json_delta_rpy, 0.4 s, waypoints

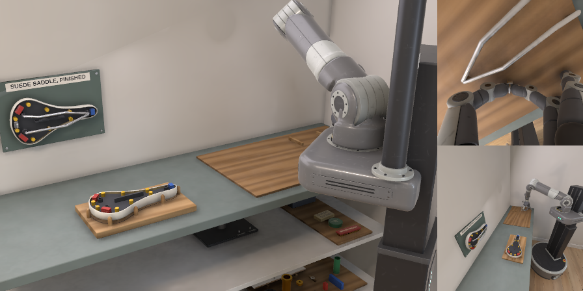R 221 -552 22, -1 0 -100, -95 -30 1, 4, tips 0 -16 158, 30 106 171, 0 12 160, -30 108 170. Base. Camera -241 1350 803, 42 -83 -37, -89 -46 -1

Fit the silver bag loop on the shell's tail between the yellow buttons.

{"arm": {"position": {"x": 0.5, "y": -0.3, "z": 42.6}, "rotation": {"roll": 0.2, "pitch": -0.3, "yaw": 0.0}, "grip": 0.00, "thumb": {"thumb_x": 0.0, "thumb_y": 6.4, "thumb_z": -3.7}, "index": {"index_x": 0.0, "index_y": -7.8, "index_z": 3.6}, "middle": {"middle_x": 0.0, "middle_y": -10.4, "middle_z": -5.6}, "ring": {"ring_x": 0.0, "ring_y": -0.6, "ring_z": -0.6}}}
